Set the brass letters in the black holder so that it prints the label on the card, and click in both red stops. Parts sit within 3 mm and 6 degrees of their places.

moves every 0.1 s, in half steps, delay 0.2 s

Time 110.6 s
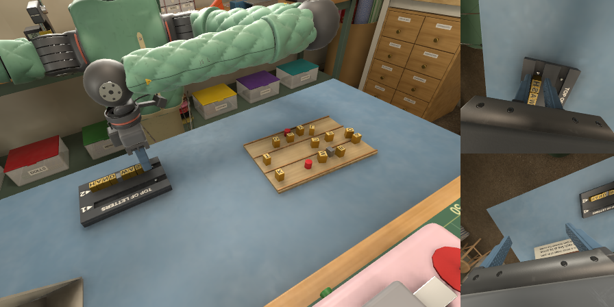C541 R351544322500600500593500536110e247538373 L438599358500600501546501411026e549542418

L572480510499526501500
L598490512499534501500
L613498514500538500500
L616498514500540500500e558518575
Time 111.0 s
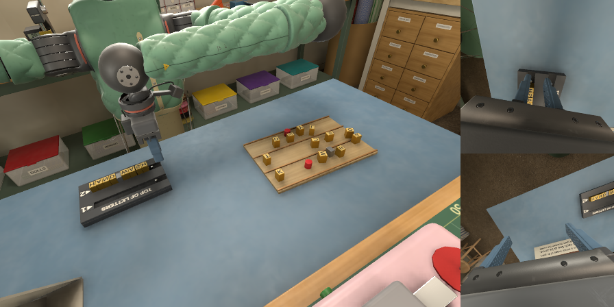C541 R352544323500600500593500536110e247538373 L453595359500600500529500404026e558542429

L613496514500540500500e553514575
L616496514500540497500e550520575
L617498515500542497500e547520578
L617498515500542500500e540522573
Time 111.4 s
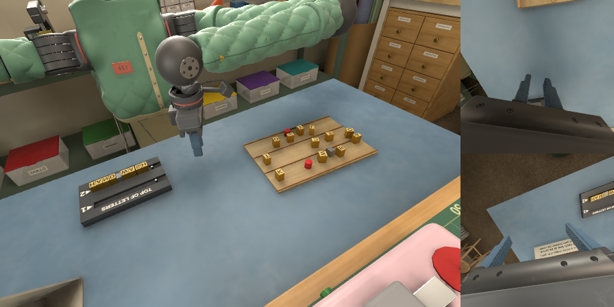C541 R351544323500600500593500536110e247538373 L478595362500600500499500400026e571546447

L619498513500542500500e536522572
L616498514500540500500e532516571
L616498514500540500500e526518565
L617496515499540499500e522518561
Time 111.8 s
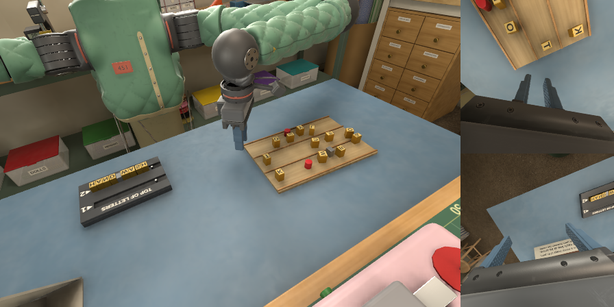C541 R352544323500600500593500536110e247538373 L504595365500600500467500406026e580549466

L615498515499540499500e519514558
L616496514500542500500e514512551
L616496514500542500500e513512549
L616498514499540499500e510512544
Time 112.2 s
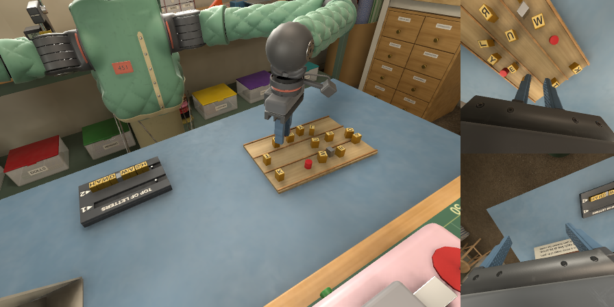C541 R352544323500600500593500536110e247538373 L531595368500600500439500421026e585552482

L616498514499540499500e507510535
L613500514500540500500e507510535
L608504514500538500500e504510524
L595508512500534497500e503510517
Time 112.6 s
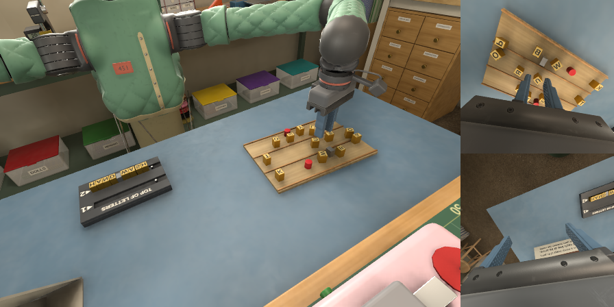C541 R352544323500600500593500536110e247538373 L557595371499600500418500443026e587554493

L578510509500528497500e501506510
L550508507499518499500e501508504
L525506506500510500500e500510494
L509504503e499504487
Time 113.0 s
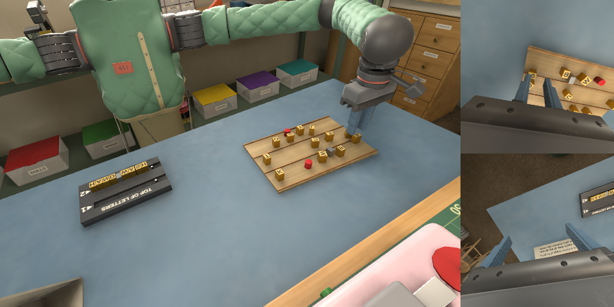C541 R352544323500600500593500536110e247538373 L574598373500600500408500462026e588556498

L501498501
L500494500499500499500
hold
hold
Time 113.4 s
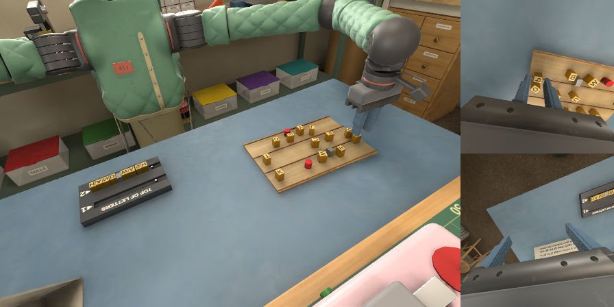C541 R352544323500600500593500536110e247538373 L575598373500600500407500464026e588556499

hold
L499498501
hold
L496498501
L494496500
L497496500
hold
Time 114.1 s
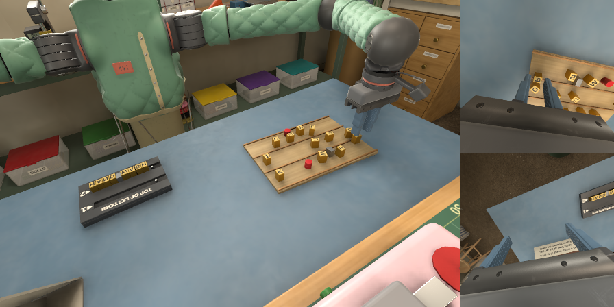C541 R352544323500600500593500536110e247538373 L575599373500600500407500464026e588556499

hold
L499500501
L499506501
L499512501
L499518501
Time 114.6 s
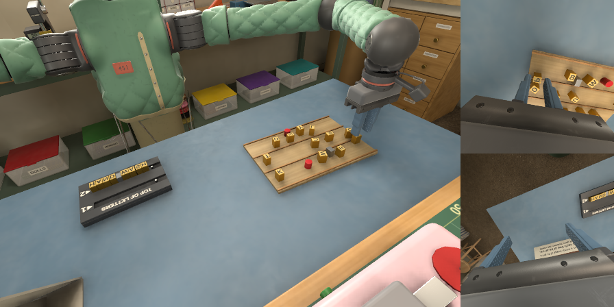C541 R352544323500600500593500536110e247538373 L575599373500600500407500464026e588556498

L499520501
L499518501
L499510501
L499504501500500500484
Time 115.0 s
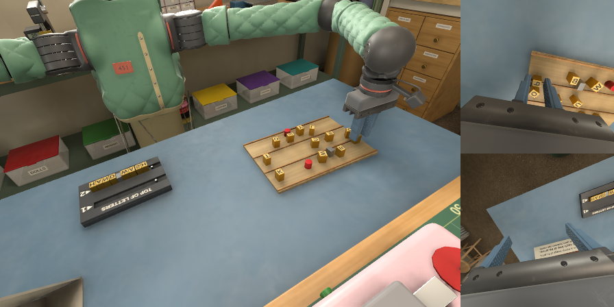C541 R352544323500600500593500536110e247538373 L575603373500600500407500463026e588558499

hold
hold
hold
L499494501
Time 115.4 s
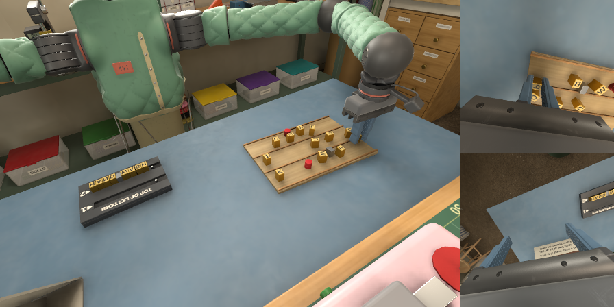C541 R352544323500600500593500536110e247538373 L575605373500600500407500463017e588558499

L499484501500500500493
L499472501
L499460501
L496452501
L480456497500496500500e497486480
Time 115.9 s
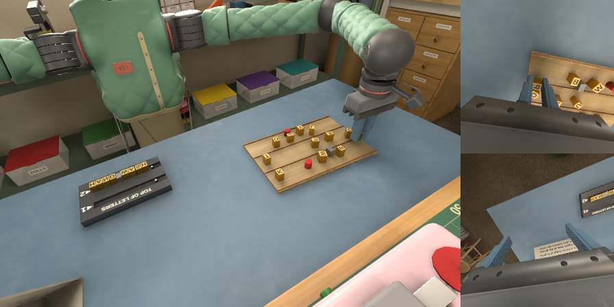C541 R352544323500600500593500536110e247538373 L575601373500600500407500463017e588557498

L460468492500488500500e496484473
L429480483500478500500e494490460
L404492478500472500500e491494446
L391496474500468500500e488494435
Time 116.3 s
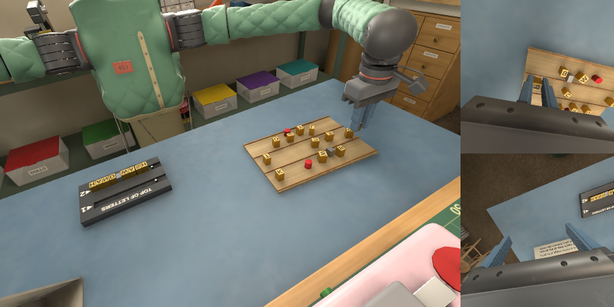C541 R352544323500600500593500536110e247538373 L568594371500600500410500457017e587554494

L385498474500466500500e487496434
L382496474500464500500e483490427
L384496475500464500500
L381496472500464500500
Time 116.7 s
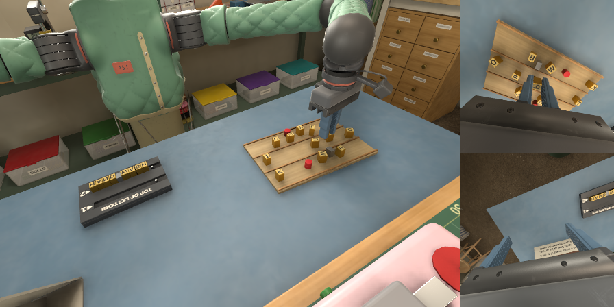C541 R352544322500600500593500536110e247538373 L544594365501600500423501436017e585552482

L385498474500466500500e474494418
L384498472499464501500e470490417
L385496474499464501500e466488415
L385498474501466501500e461492411
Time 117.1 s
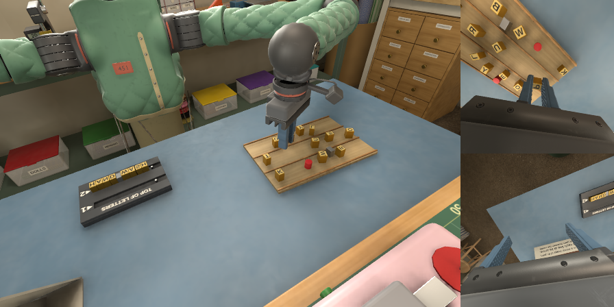C541 R352544322500600500593500536110e247538373 L518593358501600500443501418017e580549465

L382498474501466501500e456492408
L387500475499464501500e451492413
L388498474499464501500
L385496474500464500500
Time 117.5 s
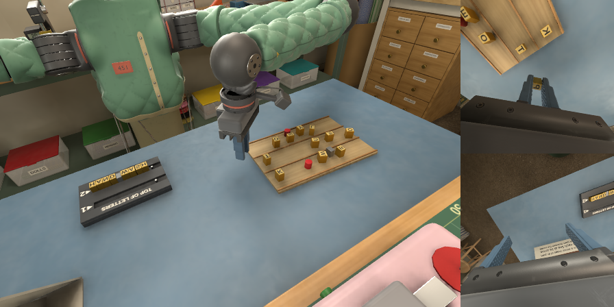C541 R351544322500600500593500536110e247538373 L492594352500600501467501405017e571546447

L385496474500464500500
L388498474499466501500e433492414
L385498474499466501500e426484416
L384496475500464500500
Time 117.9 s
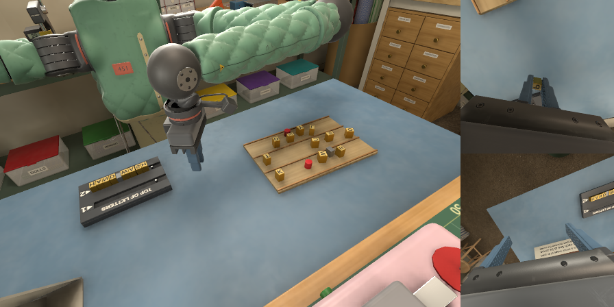C541 R351544322500600500593500536110e247538373 L467594345500600501495501400017e558544428

L387496475500464500500
L388498474497466500500
L390502475497466500500e413496428
L398504478499468501500e416496437
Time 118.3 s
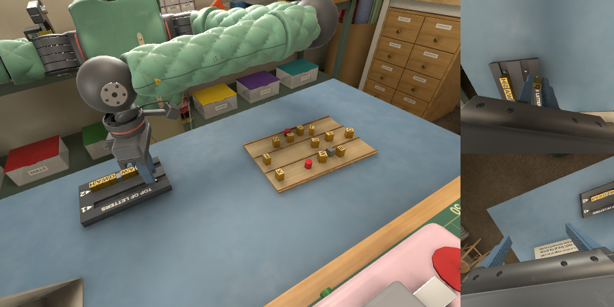C541 R351544322500600500593500536110e247538373 L441594338501600501522501402017e540541411

L414504482499474501500e429502449
L442506488499482501500
L465506493499488501500
L484504499
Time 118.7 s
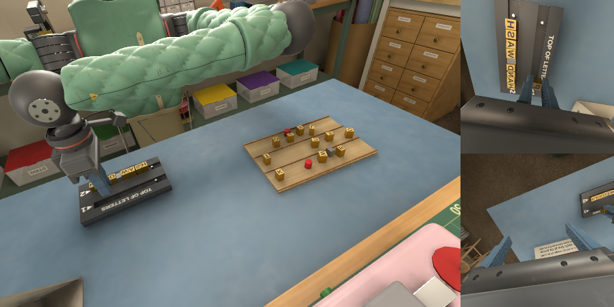C541 R351544322500600500593500536110e247538373 L422595333500600501542500409017e528539402

L496500501500498500500
hold
hold
hold
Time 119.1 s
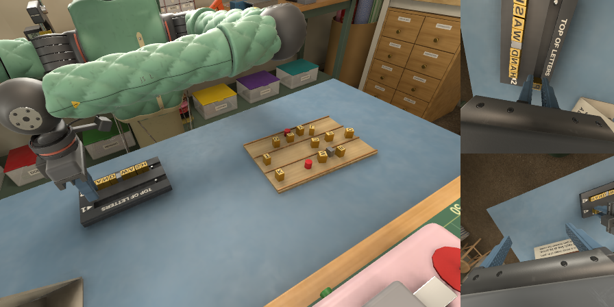C541 R352544322500600500593500536110e247538373 L417597332500600500547500412017e524540399

hold
hold
L504496504
hold
hold
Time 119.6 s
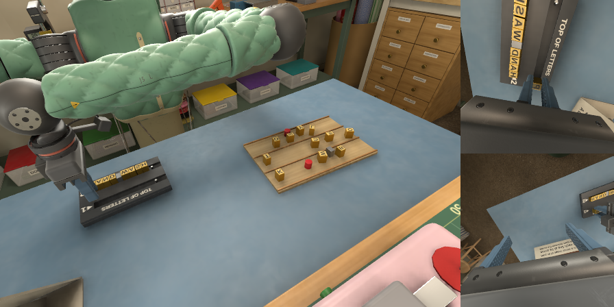C541 R351544322500600500593500536110e247538373 L417597332500600501547500412017e524540399

hold
L500502503
L500508503
L501514501
L501516501
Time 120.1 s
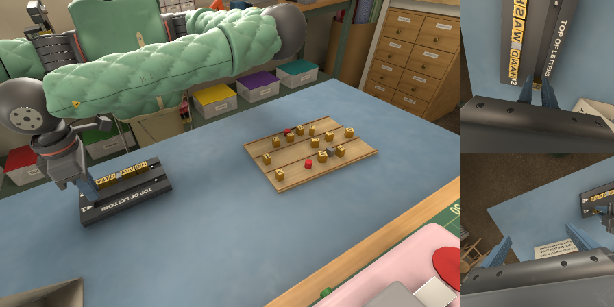C541 R351544322500600500593500536110e247538373 L417597332500600501547500412017e524541399

L500516503
L500514503
L500510503
L500506503
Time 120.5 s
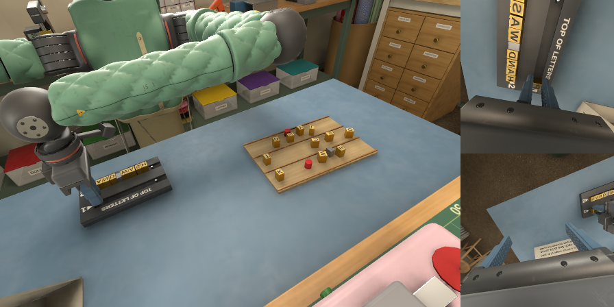C541 R351544322500600500593500536110e247538373 L417602332500600501547500412017e524543398

L499502501
L499500501
hold
hold
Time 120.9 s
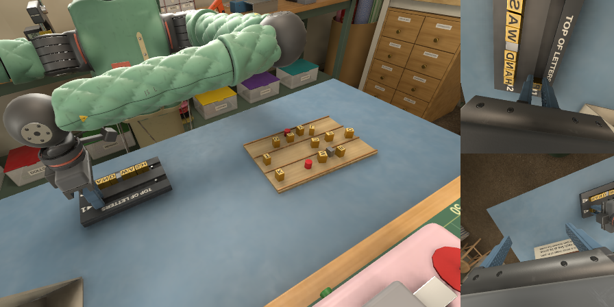C541 R351544322500600500593500536110e247538373 L417603332500600501547500412017e524544398

L500498503500500500515
L500498503500500500509
hold
hold
hold
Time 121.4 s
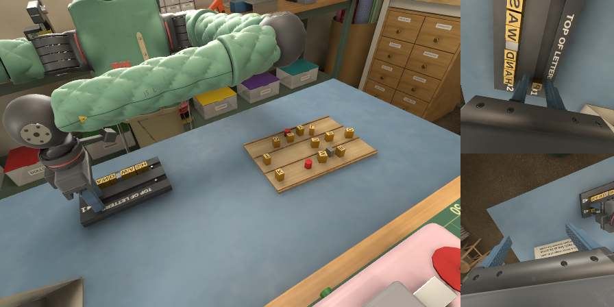C541 R351544322500600500593500536110e247538373 L416604332500600501547500412026e524544398

hold
L500490503
L500482503e494496497
L503474503e491488497
L506466503500502500500
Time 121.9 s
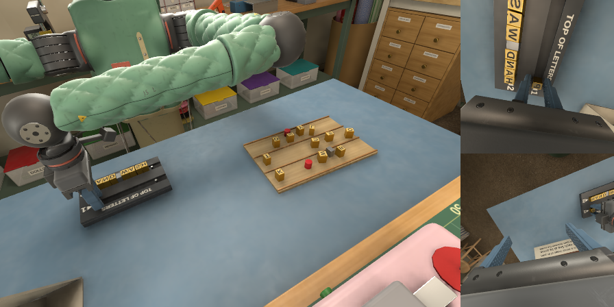C541 R351544322500600500593500536110e247538373 L416602332500600501547500412026e524543398

L521466507500510500500
L547472515500522500500
R503496503 L579480525500534500500
L603490532500544500500e575512552
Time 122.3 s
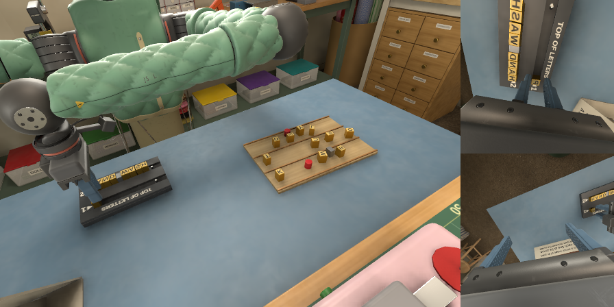C541 R351544322500600500593500536110e248538373 L421596333500600501539500408026e528540401

L616496536500552500500e582516562
L620496538500554500500e582520567
L620496538500554500500e582524573
L623498538500556500500e578526577
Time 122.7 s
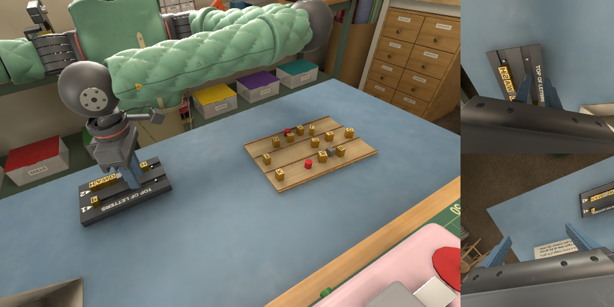C541 R352544323500600500593500536110e247538373 L446595341500600500502500400026e547542416

L622498539501556499500e571524579
L625498539501556499500e568520584
L620496538500554500500e558520580
L625496539500556500500e557520587
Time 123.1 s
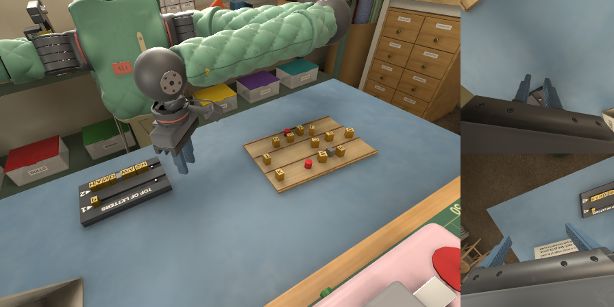C541 R352544322500600500593500536110e247538373 L473595349500600500460500408026e564546436

L626498537500556500500e553520589
L626498537501556499500e546520585
L620496538501556499500e539518580
L623498538500556500500e534518582
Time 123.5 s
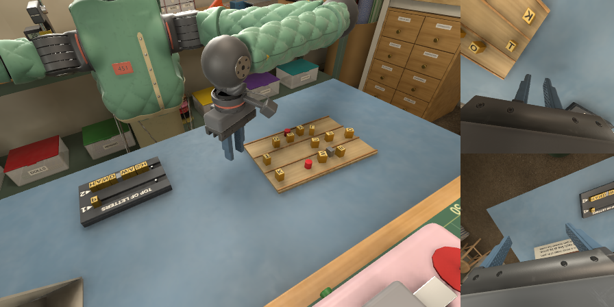C541 R352544323500600500593500536110e247538373 L500595357500600500426500433026e577550457

L620500538500556500500e530518580
L623502538500556500500e526514579
L615504535500552500500
L603506532500546500500
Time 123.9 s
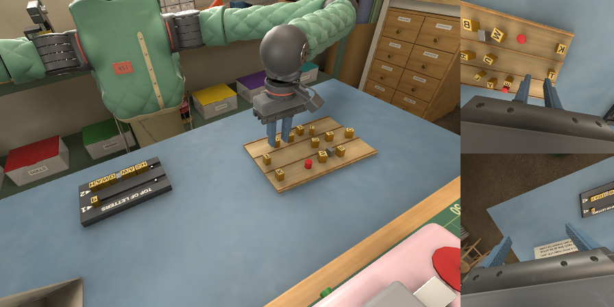C541 R352544322500600500593500536110e247538373 L527595366500600500405500470026e584553478

L579510525501536499500
L555510518500524497500
L528506511499514499500
L511502506500506500500
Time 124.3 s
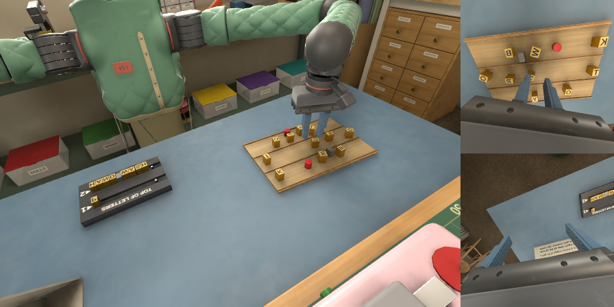C541 R352544323500600500593500536110e247538373 L546598371500600500400500498026e587556490

L503500503500502500500
hold
hold
hold
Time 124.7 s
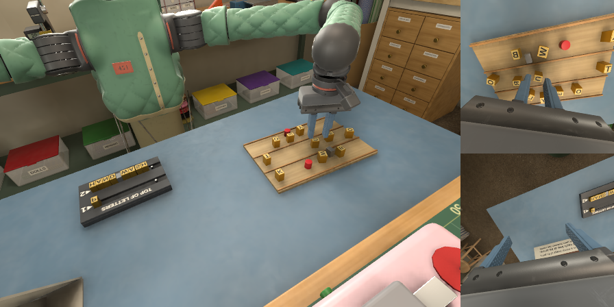C541 R352544322500600500593500536110e247538373 L547598372500600500400500501026e587556491

hold
hold
L497498500
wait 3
L500500500
L499504499500502500500
L500512500
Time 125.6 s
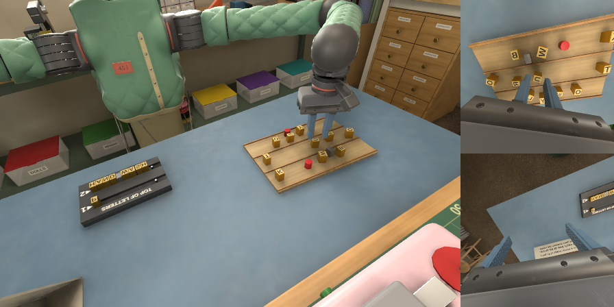C541 R352544322500600500593500536110e247538373 L547598372500600500400500501026e587557491

L499518501
L499520501
L499518501e499504490
L500512503e499500493
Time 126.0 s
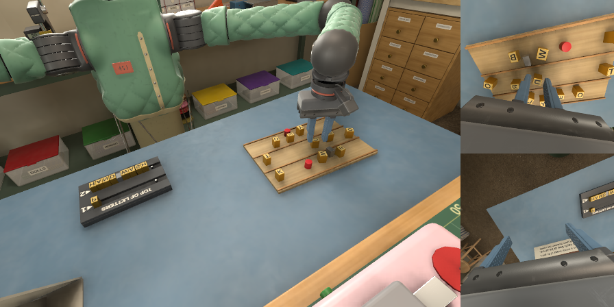C541 R352544322500600500593500536110e247538373 L547602371500600500400500502026e587558491

L500504503500500500484
hold
hold
hold
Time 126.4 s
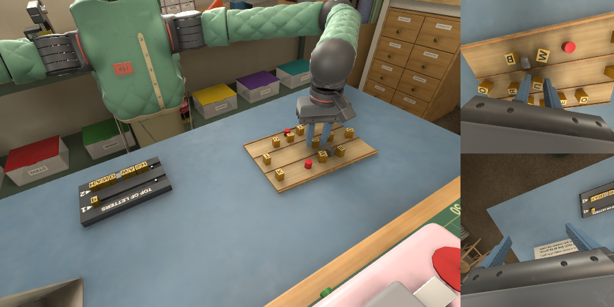C541 R352544322500600500593500536110e247539373 L547605371500600500400500502026e587558491

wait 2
L500496503500500500493
L500486503
L499474501
L499460501
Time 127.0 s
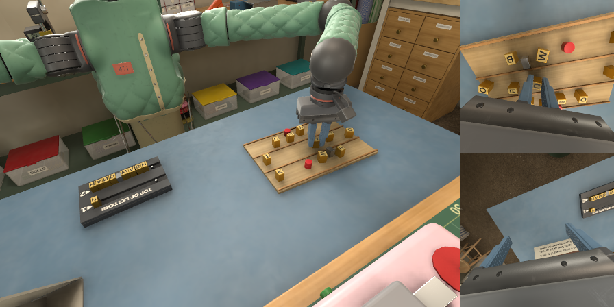C541 R352544322500600500593500536110e247539373 L547604371500600501400500502017e587558491

L494452500500498500500
L480456494500490500500
L459468490500480500500
L426482481500466500500e487486442
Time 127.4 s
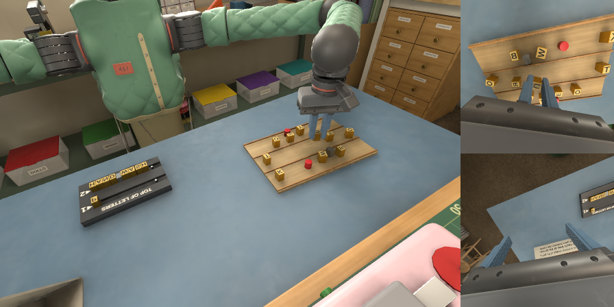C541 R352544323500600500593500536110e247539373 L546596371500600500400500500017e587555489

L398492472500454500500e483486427
L382498468499448499500e475490411
L380500468500444500500e471494407
L377496468500444500500e464490400
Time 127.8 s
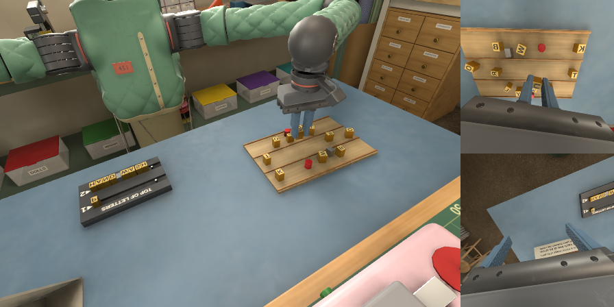C541 R352544323500600500593500536110e247538373 L531593366500600500403500476017e585552480

L378496467500442500500e461486403
L375498467500440500500e456488400
L375498467499442501500e449488398
L377496468499442501500
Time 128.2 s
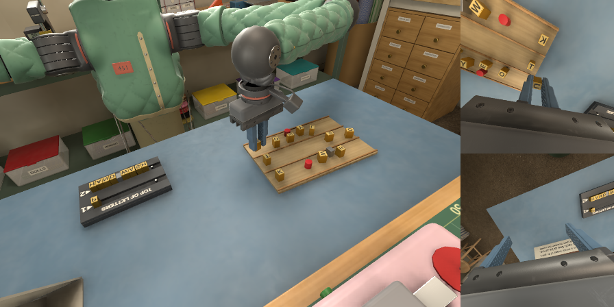C541 R352544322500600500593500536110e247538373 L501593357501600501426501433017e575549455

L381496470500442500500
L380498468500444500500e433490403
L380498468499444501500e429488407
L375496467499442501500e417484404
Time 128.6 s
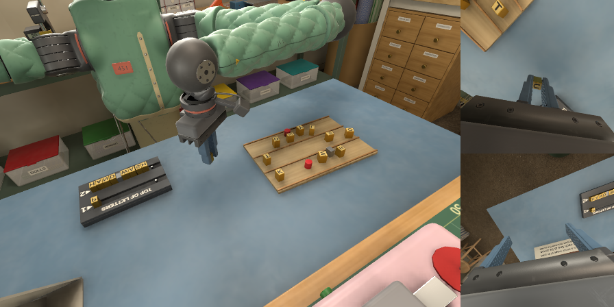C541 R351544322500600500593500536110e247538373 L474594349501600501462501408017e562545434

L380496468500442500500
L378500470500442500500
L382502468497444500500e410496420
L394504471497450500500e412492430
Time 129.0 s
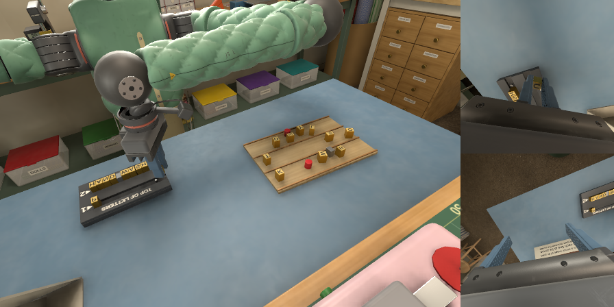C541 R351544322500600500593500536110e247538373 L446594341501600501505501400017e544541414

L405504476499456501500e420496441
L436504485499468501500
L463504492499480501500
L483504497499490501500
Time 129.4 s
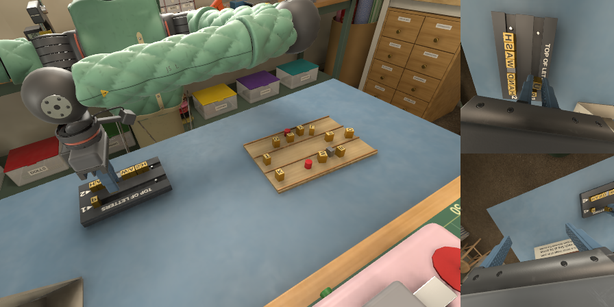C541 R351544322500600500593500536110e248538373 L423595335500600501540501408017e529539402

L494502500500496500500
hold
hold
hold
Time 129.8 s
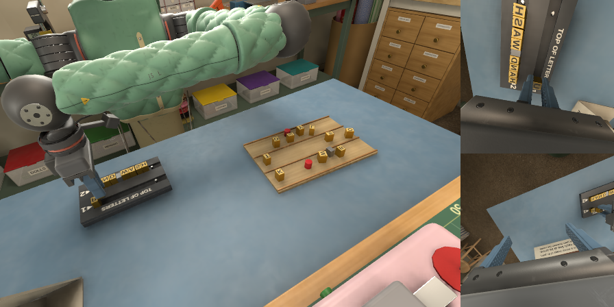C541 R352544322500600500593500536110e248538373 L420597333500600501547500412017e527539400

hold
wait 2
L503496503
L504496504
hold
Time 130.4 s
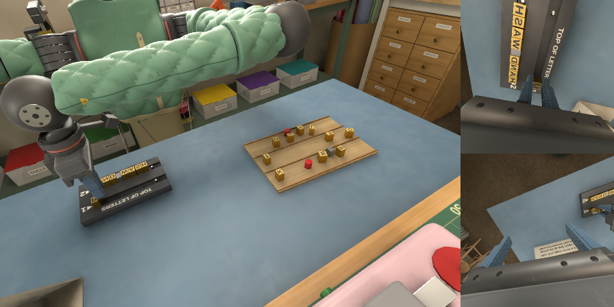C541 R351544322500600500593500536110e247538373 L420596333500600501547500412017e527539400

hold
hold
L500502500
L500508500
L500514503
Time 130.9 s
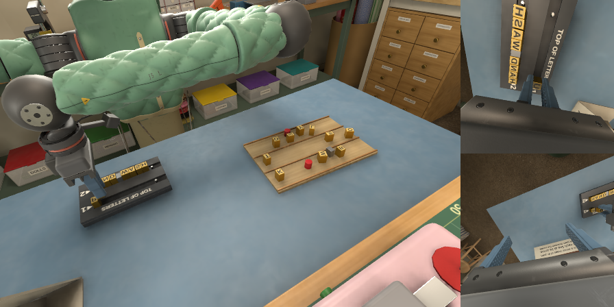C541 R351544322500600500593500536110e247538373 L420597333500600501547500412017e527540401

L500518503
L501516501
L500514503
L500510503
